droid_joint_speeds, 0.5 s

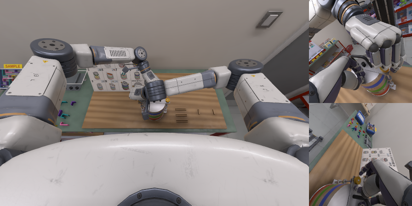R joints 72 20 -99 120 35 -61 32, 393 83 201, 27 -8 -96, 27 96 0, 22, tips 15 21 125, 15 72 126, 6 44 74, -10 40 66, -21 39 60. L joints 83 19 -111 75 140 -72 -95, 444 18 184, -21 -2 -98, 69 70 -16, 0, tips 16 -46 121, 23 -54 124, 6 -52 121, -10 -43 56, -22 -42 51. Torso joints 877. Base. Head 0 63. Camera 108 -1 719, 46 0 -89, 0 -100 0

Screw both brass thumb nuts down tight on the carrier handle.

[-0.01, 0.00, -0.01, -0.01, -0.02, 0.01, 0.00, 0.78, 0.000, 0.000, 0.000, 0.000, 0.000, 0.000, 0.000, 0.000, 0.000, 0.000, 0.000, 0.000, 0.000, 0.000, 0.000, 0.00, 0.00, 0.00, 0.00, 0.00, 0.00, 0.00, 1.00, -0.001, 0.009, 0.004, 0.002, -0.007, 0.003, 0.000, -0.004, 0.001, 0.000, 0.000, 0.000, 0.000, 0.000, 0.000, 0.000, 0.000, 0.000, 0.000, 0.00, 0.00]
